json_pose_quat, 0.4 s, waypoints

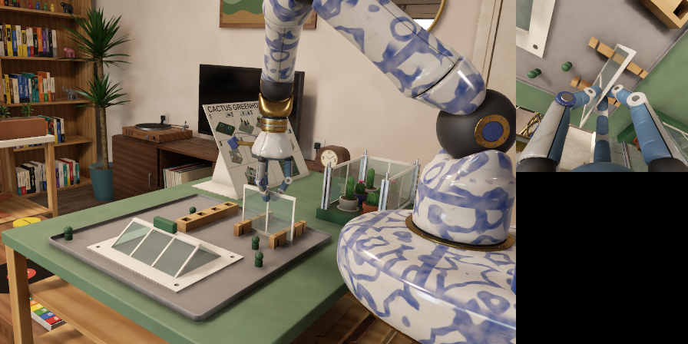R 479 -80 107, 0 0 -100, 0 -100 0, 5, tips 0 -10 148, 9 6 148, -9 6 148. Base. Camera -59 727 410, 56 -79 -25, -80 -59 6
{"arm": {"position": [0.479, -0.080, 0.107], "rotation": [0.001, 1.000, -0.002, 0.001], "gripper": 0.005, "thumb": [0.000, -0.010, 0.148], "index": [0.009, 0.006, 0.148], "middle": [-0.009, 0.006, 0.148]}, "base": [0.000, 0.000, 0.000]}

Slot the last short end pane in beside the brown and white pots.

{"arm": {"position": [0.479, -0.081, 0.123], "gripper": 0.022, "thumb": [0.000, 0.017, 0.129], "index": [-0.022, -0.013, 0.121], "middle": [0.021, -0.013, 0.121]}}
